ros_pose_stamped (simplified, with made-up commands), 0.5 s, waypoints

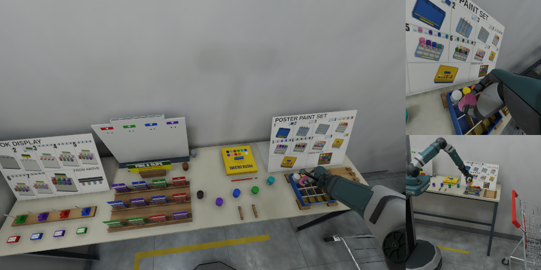R 452 509 103, -12 16 -98, 82 58 -1, 15, tips 15 26 124, 16 67 126, 7 44 63. Base. Head 83 52. Camera -50 248 825, 8 62 -78, 99 -12 0
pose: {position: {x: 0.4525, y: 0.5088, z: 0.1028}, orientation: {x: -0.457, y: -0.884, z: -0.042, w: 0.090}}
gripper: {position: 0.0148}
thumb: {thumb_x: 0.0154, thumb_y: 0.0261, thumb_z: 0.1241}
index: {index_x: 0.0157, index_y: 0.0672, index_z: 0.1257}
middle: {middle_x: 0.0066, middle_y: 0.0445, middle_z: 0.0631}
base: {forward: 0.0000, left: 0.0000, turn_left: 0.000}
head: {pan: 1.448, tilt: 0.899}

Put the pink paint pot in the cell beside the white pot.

pose: {position: {x: 0.4541, y: 0.5084, z: 0.0723}, orientation: {x: -0.457, y: -0.884, z: -0.043, w: 0.088}}
gripper: {position: 0.0000}
thumb: {thumb_x: 0.0162, thumb_y: 0.0392, thumb_z: 0.1206}
index: {index_x: 0.0173, index_y: 0.0535, index_z: 0.1222}
base: {forward: -0.0002, left: 0.0000, turn_left: 0.000}
